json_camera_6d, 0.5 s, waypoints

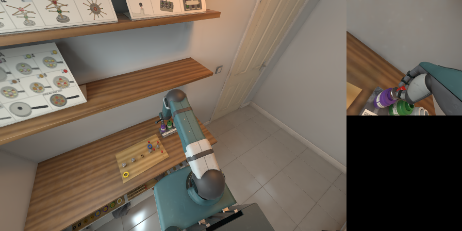R -104 54 1094, 0 65 76, -34 -72 61, 8, tips 16 35 124, 21 57 125, 4 58 125. Base. Camera 1059, 0 -65 -76
{"arm": {"position": [-0.104, 0.054, 1.094], "rotation": [-0.940, 0.259, -0.223, -0.342, -0.716, 0.609], "gripper": 0.008, "thumb": [0.016, 0.035, 0.124], "index": [0.021, 0.057, 0.125], "middle": [0.004, 0.058, 0.125]}, "base": [0.000, 0.000, 0.000]}

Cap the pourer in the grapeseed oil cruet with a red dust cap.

{"arm": {"position": [-0.104, 0.053, 1.093], "rotation": [-0.939, 0.259, -0.224, -0.343, -0.715, 0.609], "gripper": 0.019, "thumb": [0.015, 0.029, 0.125], "index": [0.021, 0.063, 0.125], "middle": [0.004, 0.063, 0.126]}, "base": [0.000, 0.000, 0.000]}
